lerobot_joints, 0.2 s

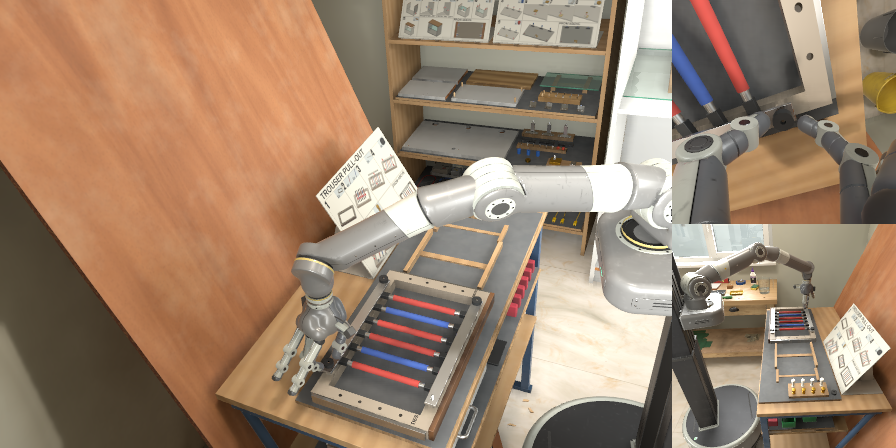R joints -27 69 -17 49 0 73 -63, 765 261 952, 3 4 -100, 58 81 5, 30, tips 0 -28 176, 30 125 157, 0 26 178, -30 125 157. Torso joints 878. Base. Camera 372 1226 2060, 26 -78 -58, -97 -23 -12
{"j1.pos": -26.9, "j2.pos": 68.8, "j3.pos": -17.4, "j4.pos": 49.4, "j5.pos": -0.2, "j6.pos": 72.9, "j7.pos": -63.4, "grip.pos": 20, "thumb_x.pos": 0.0, "thumb_y.pos": -27.9, "thumb_z.pos": 175.8, "index_x.pos": 30.3, "index_y.pos": 125.0, "index_z.pos": 156.7, "middle_x.pos": 0.0, "middle_y.pos": 25.7, "middle_z.pos": 178.4, "ring_x.pos": -30.3, "ring_y.pos": 124.5, "ring_z.pos": 157.2, "t1.pos": 877.8, "forward.pos": 0.0, "left.pos": 0.0, "turn_left.pos": 0.0}

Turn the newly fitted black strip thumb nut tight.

{"j1.pos": -24.2, "j2.pos": 69.5, "j3.pos": -11.8, "j4.pos": 47.3, "j5.pos": -5.8, "j6.pos": 74.1, "j7.pos": -86.3, "grip.pos": 13, "thumb_x.pos": 0.0, "thumb_y.pos": -23.4, "thumb_z.pos": 175.8, "index_x.pos": 30.3, "index_y.pos": 125.3, "index_z.pos": 156.8, "middle_x.pos": 0.0, "middle_y.pos": 19.7, "middle_z.pos": 178.4, "ring_x.pos": -30.3, "ring_y.pos": 124.6, "ring_z.pos": 157.4, "t1.pos": 877.8, "forward.pos": 0.0, "left.pos": 0.0, "turn_left.pos": 0.0}
